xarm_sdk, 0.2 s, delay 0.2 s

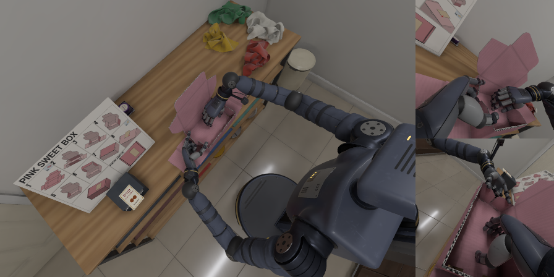R 592 -48 877, 1 1 -100, 7 100 1, 51, tips 15 18 123, 21 85 125, 4 83 125, -12 85 122, -27 87 109. L 562 102 924, 6 -99 -14, -100 -7 3, 47, tips 24 -15 125, 27 -109 123, 6 -43 74, -10 -40 66, -21 -39 60. Base. Camera 311 287 1749, 26 -25 -93, -76 -65 -4
right.set_servo_cartesian([592.1, -47.6, 876.9, 179.5, 0.8, 176.0])
right.set_gripper_position(448)
right.move_thumb(15.4, 18.3, 123.3)
right.move_index(20.7, 85.2, 125.4)
right.move_middle(3.9, 82.6, 125.0)
right.move_ring(-12.5, 84.9, 121.6)
right.move_little(-27.2, 86.6, 108.8)
left.set_servo_cartesian([562.4, 101.9, 923.9, 166.3, -82.0, -72.6])
left.set_gripper_position(414)
left.move_thumb(24.2, -14.5, 124.8)
left.move_index(27.2, -109.2, 122.9)
left.move_middle(6.3, -43.4, 74.3)
left.move_ring(-9.7, -40.3, 66.3)
left.move_little(-21.4, -39.0, 59.7)
base.move(0.0, 0.0, 0.0)

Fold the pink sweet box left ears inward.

right.set_servo_cartesian([592.3, -52.0, 860.8, 180.6, 0.1, 175.9])
right.set_gripper_position(513)
right.move_thumb(15.4, 10.6, 124.2)
right.move_index(20.8, 83.7, 125.7)
right.move_middle(3.8, 83.3, 124.9)
right.move_ring(-12.5, 85.1, 121.6)
right.move_little(-27.1, 86.7, 108.7)
left.set_servo_cartesian([561.5, 101.4, 917.6, 148.2, -80.4, -54.7])
left.set_gripper_position(388)
left.move_thumb(21.3, -18.4, 124.8)
left.move_index(29.2, -112.3, 121.2)
left.move_ring(-9.6, -40.0, 66.6)
left.move_little(-21.3, -39.0, 59.5)
